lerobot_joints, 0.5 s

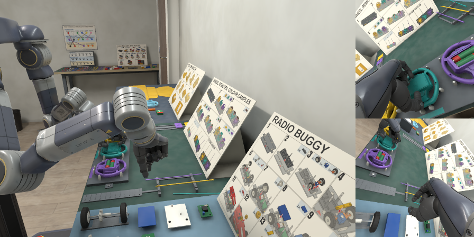R joints 52 53 -37 71 70 -105 -69, 502 -339 123, 0 0 -100, 35 94 0, 5, tips 15 32 125, 15 61 125, 6 44 74, -10 40 66, -21 39 60. L joints -6 8 -46 112 -25 -93 48, 379 0 37, 4 0 -100, -100 -4 -4, 23, tips 17 -20 107, 17 -73 107, 7 -43 73, -10 -40 64, -21 -39 58. Torso joints 562. Base. Camera 492 -911 473, 15 93 -34, 99 -17 -2
{"right_j1.pos": 52.0, "right_j2.pos": 53.5, "right_j3.pos": -37.1, "right_j4.pos": 71.3, "right_j5.pos": 70.4, "right_j6.pos": -105.2, "right_j7.pos": -69.3, "right_grip.pos": 5, "right_thumb_x.pos": 15.0, "right_thumb_y.pos": 32.3, "right_thumb_z.pos": 124.6, "right_index_x.pos": 15.4, "right_index_y.pos": 61.1, "right_index_z.pos": 125.1, "right_middle_x.pos": 6.4, "right_middle_y.pos": 44.0, "right_middle_z.pos": 74.5, "right_ring_x.pos": -10.1, "right_ring_y.pos": 40.1, "right_ring_z.pos": 66.1, "right_little_x.pos": -21.3, "right_little_y.pos": 39.3, "right_little_z.pos": 59.8, "left_j1.pos": -5.9, "left_j2.pos": 7.7, "left_j3.pos": -45.8, "left_j4.pos": 112.4, "left_j5.pos": -25.4, "left_j6.pos": -92.8, "left_j7.pos": 47.9, "left_grip.pos": 24, "left_thumb_x.pos": 17.1, "left_thumb_y.pos": -20.5, "left_thumb_z.pos": 106.7, "left_index_x.pos": 16.9, "left_index_y.pos": -73.1, "left_index_z.pos": 107.3, "left_middle_x.pos": 6.6, "left_middle_y.pos": -43.5, "left_middle_z.pos": 73.4, "left_ring_x.pos": -9.7, "left_ring_y.pos": -39.8, "left_ring_z.pos": 63.7, "left_little_x.pos": -21.1, "left_little_y.pos": -39.0, "left_little_z.pos": 57.5, "t1.pos": 562.2, "forward.pos": 0.0, "left.pos": 0.0, "turn_left.pos": 0.0}

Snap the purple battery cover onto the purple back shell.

{"right_j1.pos": 52.0, "right_j2.pos": 53.5, "right_j3.pos": -37.1, "right_j4.pos": 71.3, "right_j5.pos": 70.4, "right_j6.pos": -105.2, "right_j7.pos": -69.3, "right_grip.pos": 61, "right_thumb_x.pos": 14.9, "right_thumb_y.pos": -6.4, "right_thumb_z.pos": 124.8, "right_index_x.pos": 14.4, "right_index_y.pos": 101.0, "right_index_z.pos": 125.1, "right_middle_x.pos": 6.3, "right_middle_y.pos": 43.9, "right_middle_z.pos": 74.7, "right_ring_x.pos": -10.2, "right_ring_y.pos": 40.0, "right_ring_z.pos": 66.4, "right_little_x.pos": -20.6, "right_little_y.pos": 38.8, "right_little_z.pos": 59.7, "left_j1.pos": -5.9, "left_j2.pos": 7.7, "left_j3.pos": -45.8, "left_j4.pos": 112.4, "left_j5.pos": -25.4, "left_j6.pos": -92.8, "left_j7.pos": 47.9, "left_grip.pos": 24, "left_thumb_x.pos": 16.1, "left_thumb_y.pos": -20.4, "left_thumb_z.pos": 106.7, "left_index_x.pos": 16.9, "left_index_y.pos": -73.2, "left_index_z.pos": 107.3, "left_middle_x.pos": 6.6, "left_middle_y.pos": -43.5, "left_middle_z.pos": 73.6, "left_ring_x.pos": -9.7, "left_ring_y.pos": -39.8, "left_ring_z.pos": 65.7, "left_little_x.pos": -21.1, "left_little_y.pos": -38.9, "left_little_z.pos": 59.3, "t1.pos": 562.2, "forward.pos": 0.1, "left.pos": -0.2, "turn_left.pos": 0.0}
